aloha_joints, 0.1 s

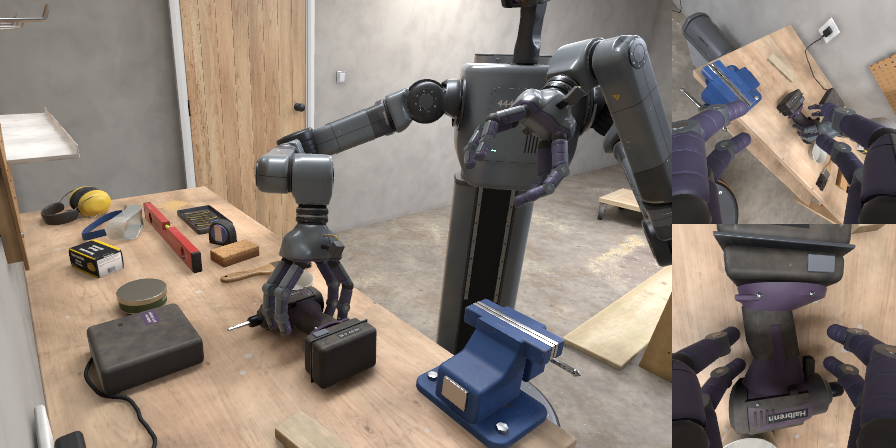R joints 8 67 -5 101 -114 80 -124, 606 -421 44, 30 3 -95, 69 -69 19, 103, tips 22 -61 176, 22 61 176, -22 61 176, -22 -61 176. L joints 46 13 -30 124 -141 101 -26, 540 -104 321, 57 -50 -66, -9 -83 55, 86, tips 22 53 176, 22 -52 176, -22 -52 176, -22 52 176. Torso joints 658. Camera 1330 -251 518, -92 -15 -36, -17 98 2
[0.804, 0.220, -0.527, 2.163, -2.455, 1.760, -0.458, 0.57, 0.022, 0.053, 0.176, 0.022, -0.052, 0.176, -0.022, -0.052, 0.176, -0.022, 0.052, 0.176, 0.146, 1.166, -0.090, 1.763, -1.985, 1.402, -2.165, 0.68, 0.022, -0.061, 0.176, 0.022, 0.061, 0.176, -0.022, 0.061, 0.176, -0.022, -0.061, 0.176, 0.658]

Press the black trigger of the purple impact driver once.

[0.804, 0.220, -0.526, 2.164, -2.455, 1.760, -0.458, 0.57, 0.022, 0.053, 0.176, 0.022, -0.053, 0.176, -0.022, -0.053, 0.176, -0.022, 0.053, 0.176, 0.146, 1.165, -0.091, 1.765, -1.986, 1.401, -2.163, 0.53, 0.022, -0.046, 0.176, 0.022, 0.049, 0.176, -0.022, 0.049, 0.176, -0.022, -0.049, 0.176, 0.658]
